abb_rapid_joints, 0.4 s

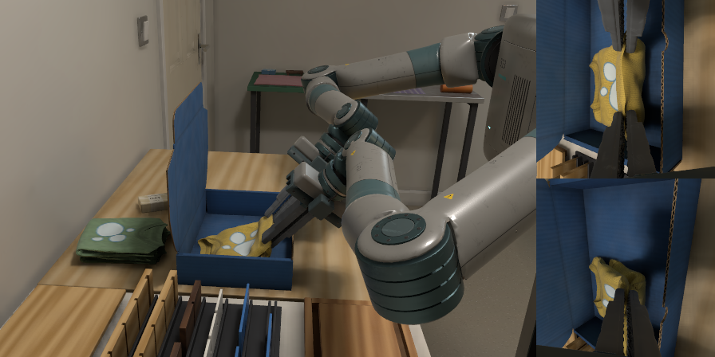R joints 73 25 -93 129 -150 90 18, 569 -6 78, 63 19 -75, -78 15 -61, 5. L joints 68 39 -87 135 29 -86 10, 568 97 77, 63 -18 -76, -78 -15 -61, 5. Torso joints 700. Base. Camera 540 980 557, 4 -93 -37, -100 -5 3
T_ROB_R: MoveAbsJ [72.8,24.8,-93.1,128.7,-149.9,89.6,18.3], vmax, fine, tool0;
T_ROB_R: g_MoveTo 5.1;
T_ROB_L: MoveAbsJ [67.7,38.6,-87.3,134.5,29.3,-85.8,9.8], vmax, fine, tool0;
T_ROB_L: g_MoveTo 4.9;
Set_torso [700.4];
Set_base [0.0,0.0,0.0];

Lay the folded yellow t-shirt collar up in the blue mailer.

T_ROB_R: MoveAbsJ [72.3,24.5,-93.4,129.8,-150.5,90.9,19.1], vmax, fine, tool0;
T_ROB_R: g_MoveTo 4.1;
T_ROB_L: MoveAbsJ [67.2,38.6,-87.6,135.8,28.6,-87.1,10.5], vmax, fine, tool0;
T_ROB_L: g_MoveTo 0.0;
